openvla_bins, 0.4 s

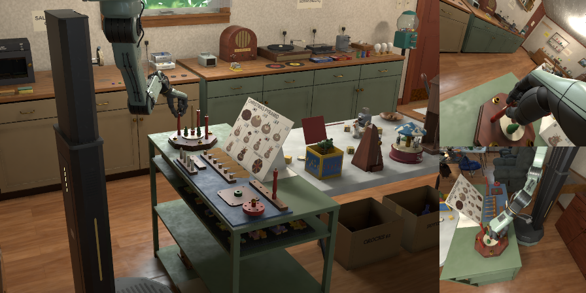R -220 -172 2572, 7 89 44, 70 -36 62, 5, tips 20 45 148, 30 69 149, 8 70 149, -14 52 67. Base. Camera 1772, 1 -92 -38

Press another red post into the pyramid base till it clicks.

129 119 126 128 128 128 0 128 129 127 128 128 128 128 128 128 128 128 128 128 128 128
